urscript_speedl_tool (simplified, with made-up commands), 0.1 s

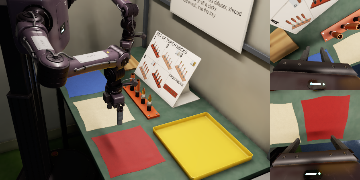R -61 809 1053, 0 100 0, 41 0 -91, 110. L -14 809 1576, 1 100 0, -18 0 -98, 38. Base. Camera 970, 2 54 84, 100 -3 0

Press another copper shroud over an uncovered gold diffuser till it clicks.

right: speedl(in_tool([0.000, 0.000, 0.000, 0.00, 0.00, 0.00]), a=5)
right: rq_move(0)
left: speedl(in_tool([-0.094, -0.201, 0.012, 0.00, 0.00, 0.00]), a=5)
left: rq_move(168)
set_base([0.000, 0.000, 0.00])
